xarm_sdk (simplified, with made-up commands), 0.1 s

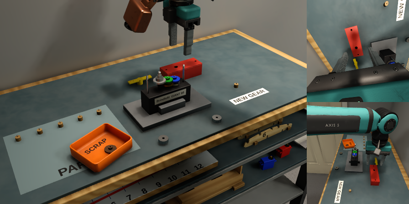R 752 302 115, -1 0 -100, -100 -4 1, 62. Camera 6 755 520, 74 -36 -56, -45 -89 -2
arm.set_servo_cartesian([751.9, 301.6, 115.3, 179.6, 0.3, -87.6])
arm.set_gripper_position(480)

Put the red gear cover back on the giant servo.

arm.set_servo_cartesian([760.5, 292.0, 82.6, 179.9, 0.1, -87.6])
